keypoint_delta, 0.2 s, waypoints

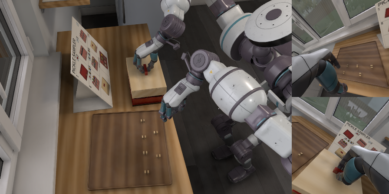R -6 964 1008, -5 100 -3, -99 -6 -15, 8, tips 21 42 153, 29 70 155, 6 71 155. L 105 911 696, 0 100 -1, 78 1 63, 41, tips 22 -16 153, 21 -100 155, 9 -55 93. Base. Camera 1102, 0 76 65, 100 0 0

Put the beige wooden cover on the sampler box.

R501525500492499496508500499t502524492i499484494m500492496 L500500501504500502497500496t500500500i500500500m500501499 B500500500
